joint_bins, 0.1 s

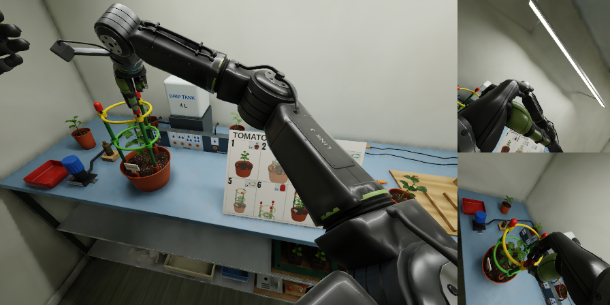R joints 102 13 -76 60 63 -81 45, 657 -54 1185, 6 1 -100, 100 2 6, 7, tips 15 36 123, 24 57 124, 5 60 125, -10 41 57, -21 41 52. L joints 53 17 1 116 92 -66 66, 399 76 1380, -33 -94 7, -90 29 -34, 96, tips 15 12 123, 21 -106 124, 4 -106 125, -13 -107 122, -28 -104 102. Torso joints 443. Base. Head -30 40. Camera 95 -42 1422, 66 -38 -64, -50 -87 0

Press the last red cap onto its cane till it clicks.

127 128 128 128 127 129 128 0 128 128 128 128 128 128 128 129 129 128 128 128 128 129 127 128 128 128 128 128 128 128 255 128 128 128 128 128 128 128 128 128 128 128 128 128 128 128 128 128 128 128 128 128
